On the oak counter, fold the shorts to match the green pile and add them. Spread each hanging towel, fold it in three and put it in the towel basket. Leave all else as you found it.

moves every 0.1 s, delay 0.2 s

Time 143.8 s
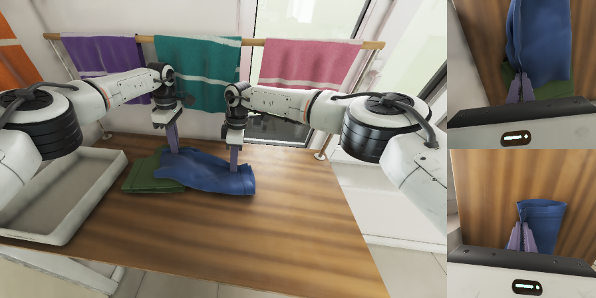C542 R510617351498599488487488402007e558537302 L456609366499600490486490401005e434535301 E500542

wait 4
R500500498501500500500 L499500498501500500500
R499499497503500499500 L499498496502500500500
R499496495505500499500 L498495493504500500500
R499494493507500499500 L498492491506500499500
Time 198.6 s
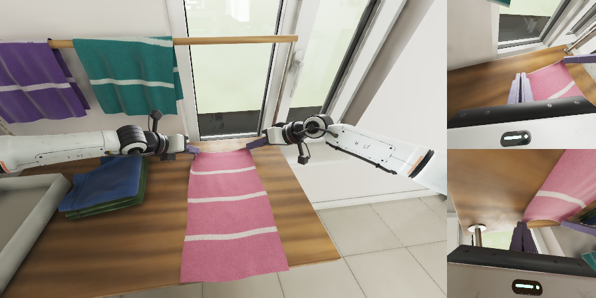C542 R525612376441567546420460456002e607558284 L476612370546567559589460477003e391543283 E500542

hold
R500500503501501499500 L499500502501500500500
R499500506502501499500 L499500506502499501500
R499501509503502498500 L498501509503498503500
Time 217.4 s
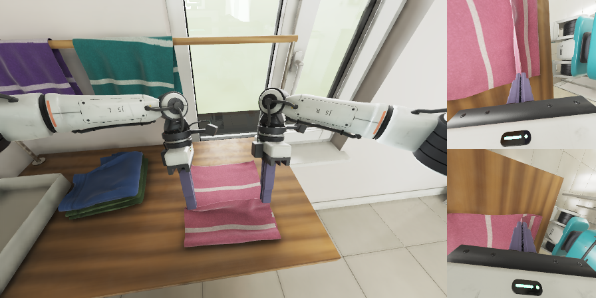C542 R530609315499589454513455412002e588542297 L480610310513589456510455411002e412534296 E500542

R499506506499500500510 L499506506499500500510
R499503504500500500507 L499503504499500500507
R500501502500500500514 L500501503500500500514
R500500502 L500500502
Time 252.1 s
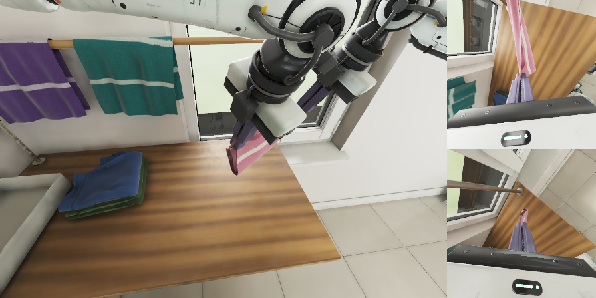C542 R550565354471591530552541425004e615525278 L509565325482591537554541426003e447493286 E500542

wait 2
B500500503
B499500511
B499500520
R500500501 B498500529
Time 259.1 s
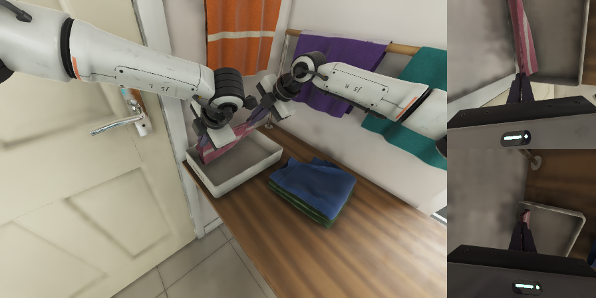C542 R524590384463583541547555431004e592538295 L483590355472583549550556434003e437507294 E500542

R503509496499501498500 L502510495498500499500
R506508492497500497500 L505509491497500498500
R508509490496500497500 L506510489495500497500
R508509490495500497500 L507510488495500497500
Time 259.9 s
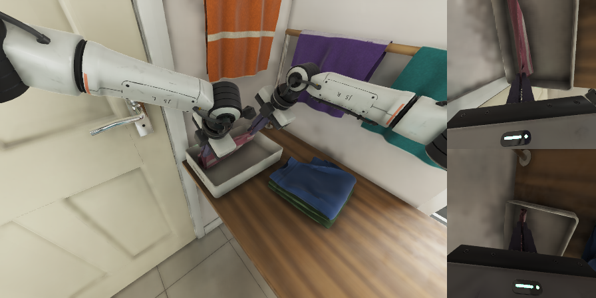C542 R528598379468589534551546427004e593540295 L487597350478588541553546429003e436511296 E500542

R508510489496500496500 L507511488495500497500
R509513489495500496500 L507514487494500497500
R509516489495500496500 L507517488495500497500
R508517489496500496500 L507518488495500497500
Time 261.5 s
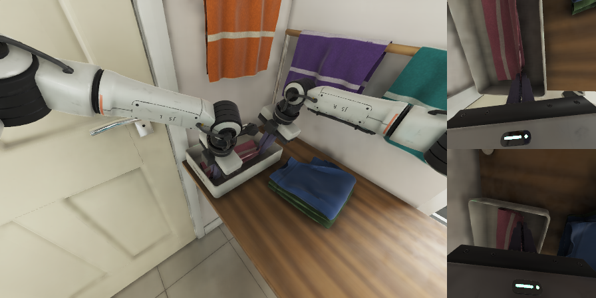C542 R536611369479596519555528421014e594542295 L494611339489596526556528422014e435519299 E500542

R500496497499500499500 L502496498500500500500
R502495496498500499514 L503496496498500499503
R503495494497500498500 L504495495497500498500
R503494494497500498500 L504494495497500497500
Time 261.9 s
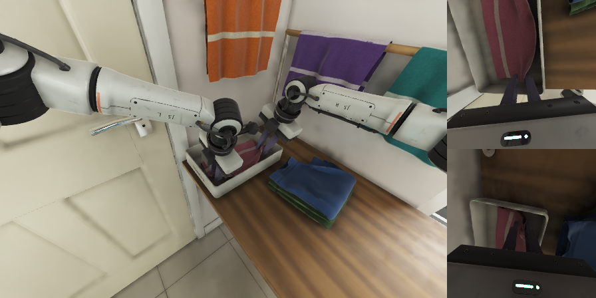C542 R537609367480596518555526421022e594541295 L495609338490596525556526422022e435518298 E500542

R503492495497500498500 L504492495497500498500
R503490496497500498500 L503490495497500498500
R503489495497500498500 L503489495498500498500
R503488495498500499504 L503488496498500499504
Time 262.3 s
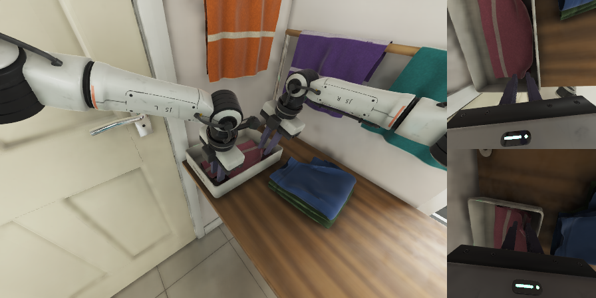C542 R538606365483598514556521420022e593539295 L497606336493598521557521421022e434517298 E500542

R503486495499500499500 L503486495498500499500
R504483495499500499507 L504483495499500499507
R505477494501500501500e509486495 L505477493501500501500
R506473492502500502503 L506473491503500503500e508480493
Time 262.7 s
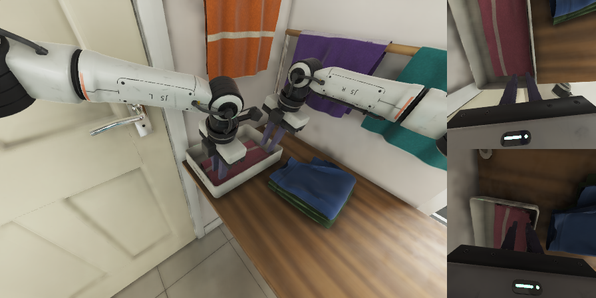C542 R540599363485598512556518419029e594535294 L498599333495598518558518420029e433514297 E500542

R506474491503500503500 L506474491503500503500
R504478493503500503500 L504478494503500502500
R502488496502500501500 L502489497
R500496499 L501497499501500501503
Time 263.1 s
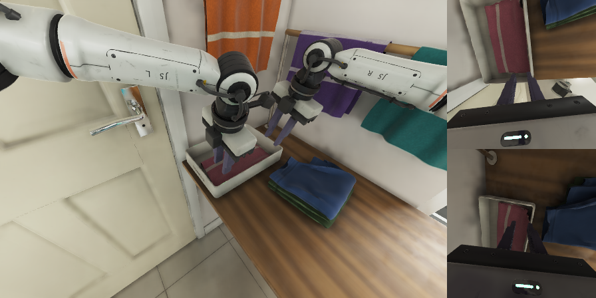C542 R542588360481597516556524420032e601530290 L500588330491597523557524421029e435507294 E500542

hold
hold
hold
hold
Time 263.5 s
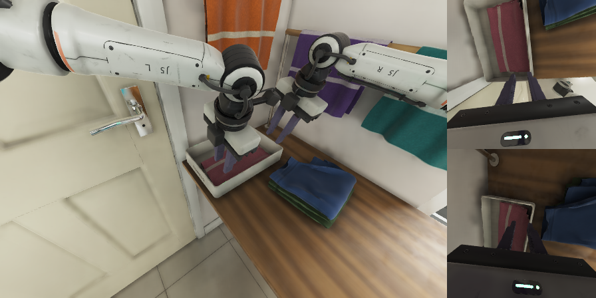C542 R542587359481597517556525421032e602529290 L501587330491597524557525422032e436506294 E500542

L500499500500501500500
R500499501501499501503 L500498500500502501500
R500497502503499502500 L499497501501504502500
R500496502505499502500 L499496501501506502503
R500495503506499502500 L498495500501508503500
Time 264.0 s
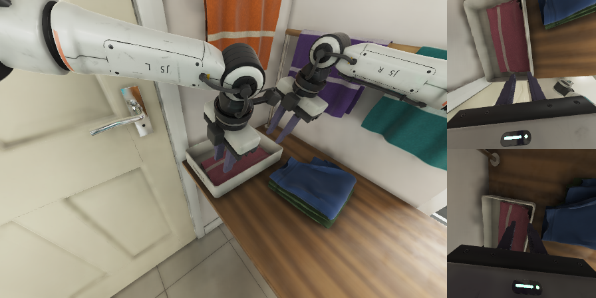C542 R542586360480596518556527422032e603529289 L500586330490596525554526420032e436505294 E500542

R500494504507498503500 L498494501502509504504
R500492505508498504500 L498493501503511505500
R500491505509498504500 L498492501503513505500
R499491505511498505500 L498490501503513506500
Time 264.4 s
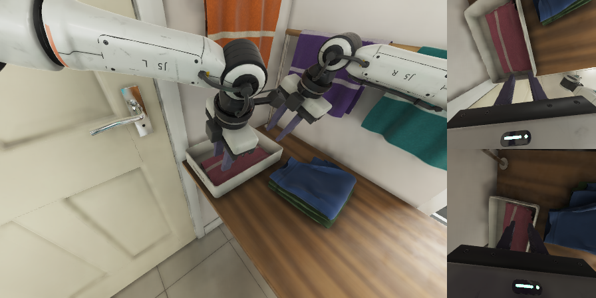C542 R542584361475593528556538427035e608530286 L499584330488595529540532414036e436504293 E500542

R499491505511497505503 L497490502503514507500
R500490506511497505500 L498490502504515507500
R499489506512497506504 L497489502504515507503
R499488506513497506500 L497488502504515507500
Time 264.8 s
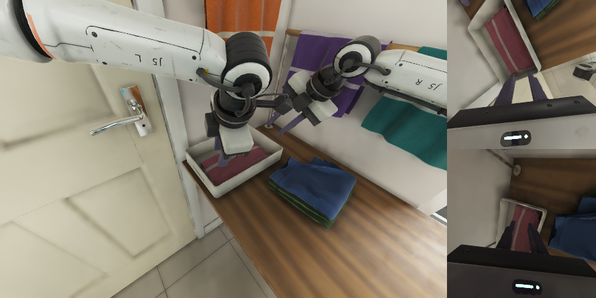C542 R542579364467585542556553436035e614532281 L498579331486592537517539409036e436501291 E500542

R500488507513498506505 L497488502504515507504
R500488507513498506500 L497488502505515507500
R499487506513498506500 L497488502505514508505
R499488506512498506500 L498488503505513508500
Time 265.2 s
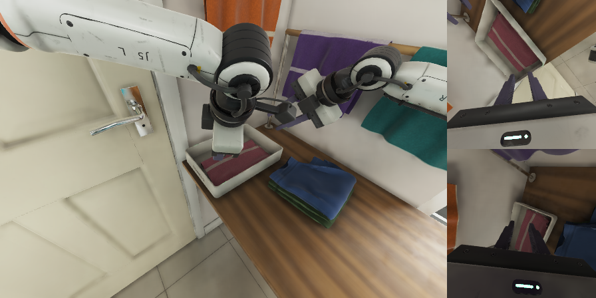C542 R541574367458571556552570451040e621535274 L497574332486587547491546412040e434497289 E500542

R500488506512498506500 L498489503505513507500e498490493
R500488506512498505503 L498489503505512506500
R500488505512498505504 L498488503506511506503
R500489506511499506500 L498489503506510506500
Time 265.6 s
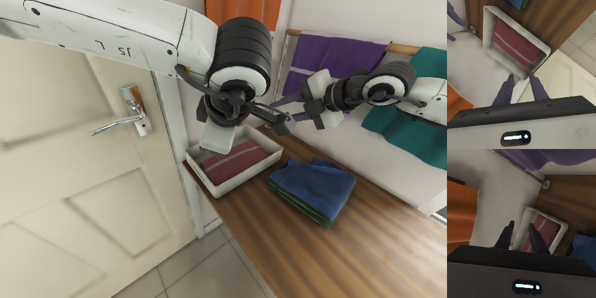C542 R541568369450555567547582467043e625539269 L496569333487582556468550420041e433493286 E500542

R500490506510499506500 L498489504506508506500
R501490506510500505500 L498489505506507506500
R501490507511500505500 L498489506507507506500
R500489508512500506500 L498488507508507506500
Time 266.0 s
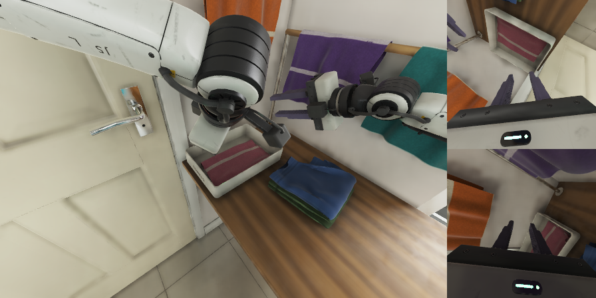C542 R541564372446539574540590482044e627542265 L495564335488575565453554430044e432490284 E500542

R500488508512500507500 L498487509509508506500
R500488508513500508500 L498487510511509507500
R500487509514500508500 L499486511512509508500
R499487510514500508500 L499485513512509508500
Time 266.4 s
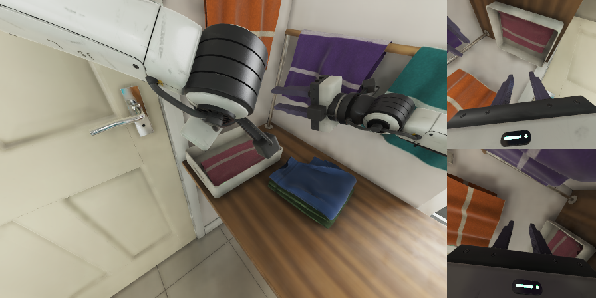C542 R541558376442519579530595499044e628548264 L494558339490563577439557445044e431488282 E500542

R500487510514500508500 L499485514512509508500
R500488510514500508500 L499485514512509508500
R501488510515501508500 L499485513512509508500
R502488509515501508500 L499486513512509508500
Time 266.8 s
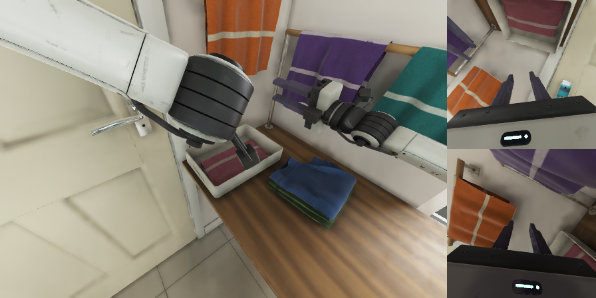C542 R541552380441491580517596523044e624563264 L494550345496545589424557468044e430486280 E500542

R502489509514501508500 L500486513512509507500e498496496
R501489508513501507500e482520507 L500487511512508507500e498496496
R500490507512501507500e485512509 L500488510511507506500
R501490507511501506500 L500489510509507506500
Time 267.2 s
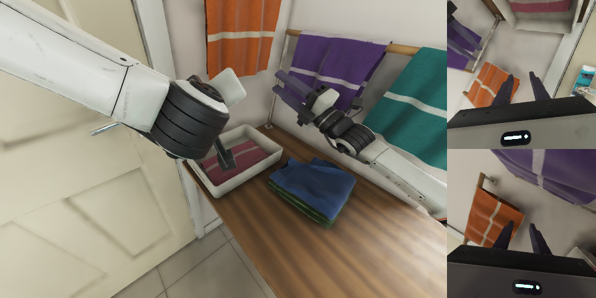C542 R541547384444468577507590543044e615576266 L494544351504528596415551489044e429484278 E500542

R500492506509500505500 L500490510508506505500
R500493504508500505500 L500492508507505504500
R500495504507500504500 L500494506506504503500
R501497503504500503500 L500496504504503502500
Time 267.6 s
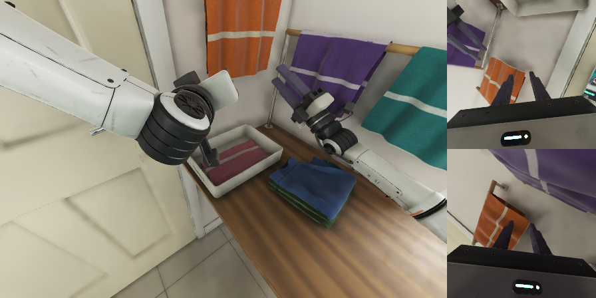C542 R542544386447455572500584554044e609579270 L494541354511518598411546501044e427485278 E500542

R501497501502500502500 L500498502503501502500
L500498501
L500499501500500500500
L500500500
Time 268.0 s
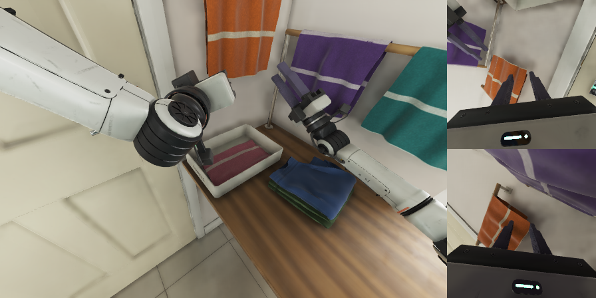C542 R542542387449450570498582557044e607580271 L494539356513513598410543506044e427485278 E500542

hold
R499500501 L500501501
R495501506 L501502506
R491501510 L502503512
R488501513e490493514 L502503517
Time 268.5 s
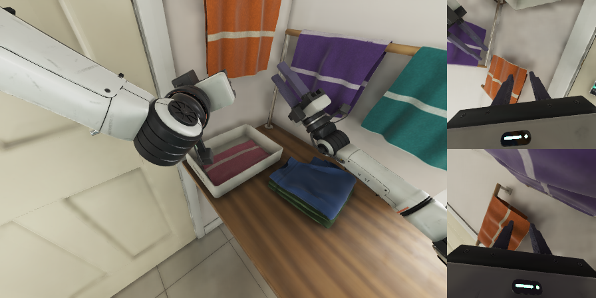C542 R541542387449450570498582557044e606580272 L494539356513514598410543506044e427485278 E500542

R487501514e489492515 L503503518
R490498512 L503503515
R493497508500501499500 L503502511
R495495506 L503500508
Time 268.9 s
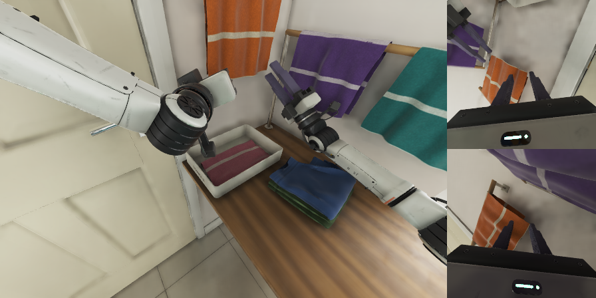C542 R536543393448450569498582557044e602578278 L495541364513514598410543505044e428488281 E500542

R496493505500500500500 L502500507
R497495503 L502500506
R498497502 L501500504
hold
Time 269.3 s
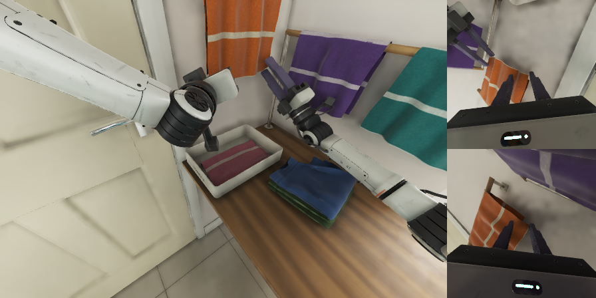C542 R534541395449450570499582558044e600577280 L496541367513514598410543506044e429489282 E500542

R500499500 L500500501
hold
hold
hold
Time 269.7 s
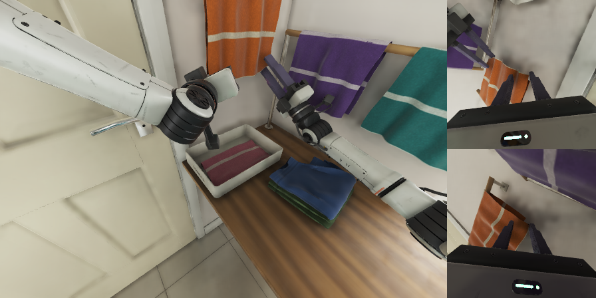C542 R534540396449450570499582558044e600577280 L497541368513514598410543506044e429489283 E500542

hold
R500500501
R500501502
R499502502
R499502503
R499502502
R500502501
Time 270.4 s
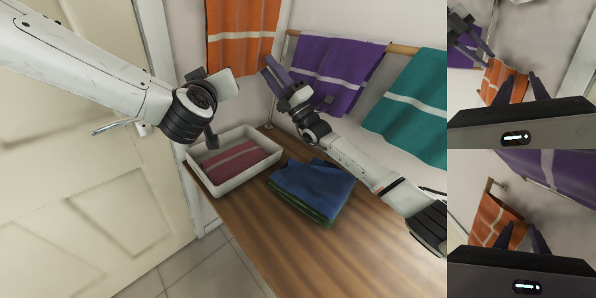C542 R533540397449450570499582558044e599576281 L497541368513514598410543506044e429489283 E500542

R500502501
hold
hold
hold
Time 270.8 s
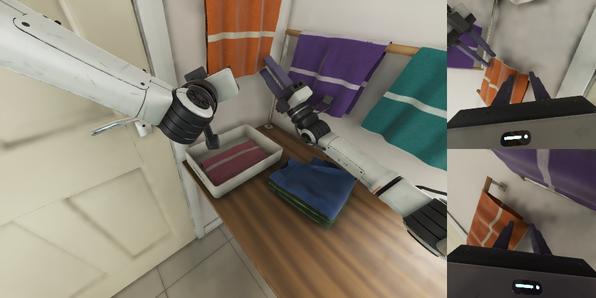C542 R533541397449450570499582558044e598576281 L497541368513514598410543506044e429489283 E500542

hold
R500502500
R501503500
R500504499
R500503499
R500502500
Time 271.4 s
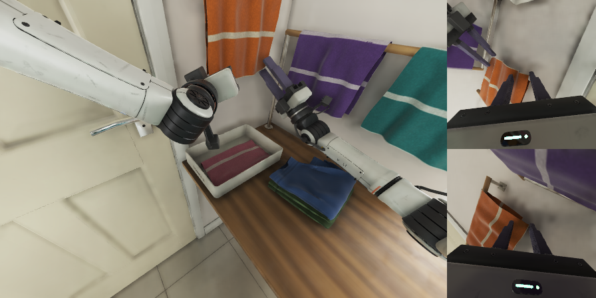C542 R533542397449450570499582558044e598577281 L497541368513514598410543506044e429489283 E500542

hold
hold
hold
hold
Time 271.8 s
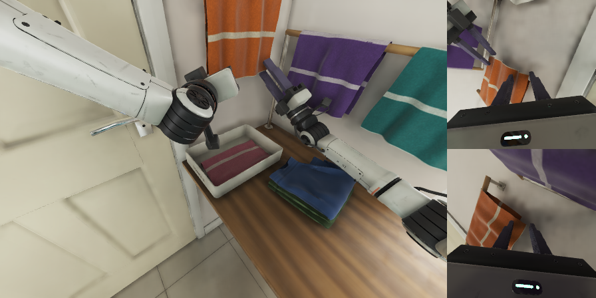C542 R533543397449450570499582558044e598577281 L497541368513514598410543506044e429489283 E500542

hold
hold
hold
hold
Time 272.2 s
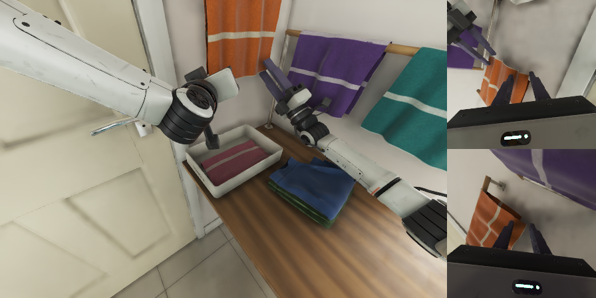C542 R533543397449450570499582558044e598577281 L497541368513514598410543506044e429489283 E500542

hold
R500500500500500500503
hold
R499499501500500500505
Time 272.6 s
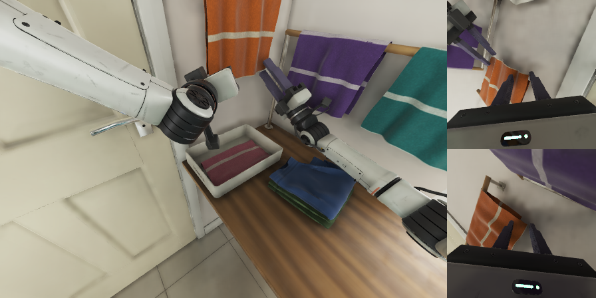C542 R533543397449450570499582558044e598577281 L497541368513514598410543506044e429489283 E500542

R498497501
R497497501
R497497501
R498497502500500500505
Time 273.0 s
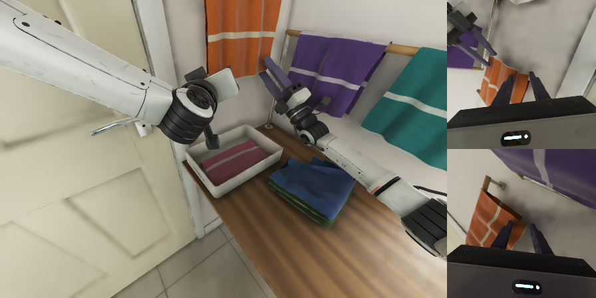C542 R532542397448450570499582558049e598576282 L497541368513514598410543506044e429489283 E500542

R498497501
R498498501
hold
hold
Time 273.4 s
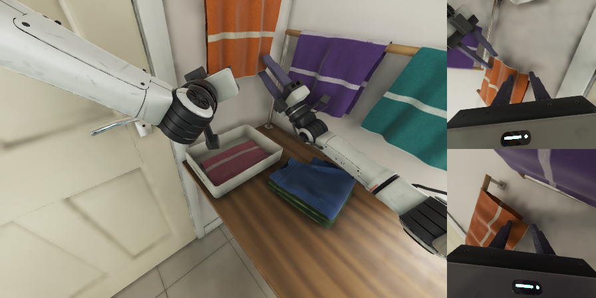C542 R532541398449450570499582558054e597576282 L497541368513514598410543506044e429489283 E500542

R500500500500500500493 L500500500500501500495
hold
hold
hold
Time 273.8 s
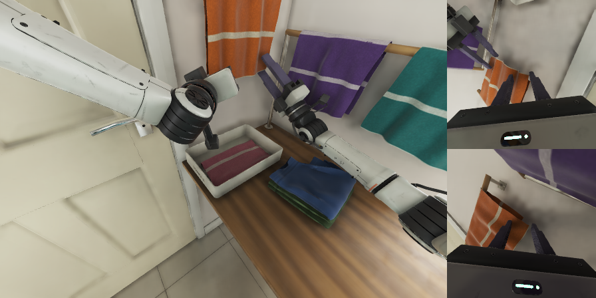C542 R532541398448450570499582558054e597576282 L497541368514514598410543506044e429490283 E500542

hold
hold
R500500500500500500493 L500500500500499500495
R500501500 L499500500
